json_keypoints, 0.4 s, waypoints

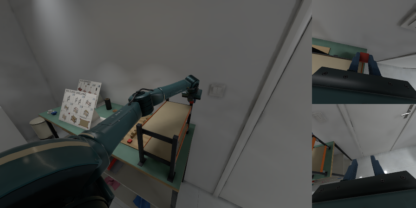R 405 -327 449, 75 14 -65, 21 -98 2, 40. L 761 292 278, 63 14 -76, 22 -97 1, 25. Base. Head 40 26. Camera 99 59 574, 69 58 -44, 64 -77 0
{"right": {"points": [315.6, -343.9, 526.9, 399.2, -297.4, 448.5, 411.6, -355.8, 449.8]}, "left": {"points": [685.5, 275.2, 369.3, 766.4, 269.7, 278.0, 756.4, 313.5, 277.5]}, "base": [0.0, 0.0, 0.000], "head": [0.699, 0.456]}

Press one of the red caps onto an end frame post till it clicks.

{"right": {"points": [316.2, -343.7, 526.7, 399.7, -297.2, 448.3, 412.1, -355.7, 449.6]}, "left": {"points": [686.1, 275.7, 368.1, 768.0, 262.3, 276.4, 754.7, 320.7, 275.5]}, "base": [0.0, 0.2, 0.000], "head": [0.701, 0.456]}
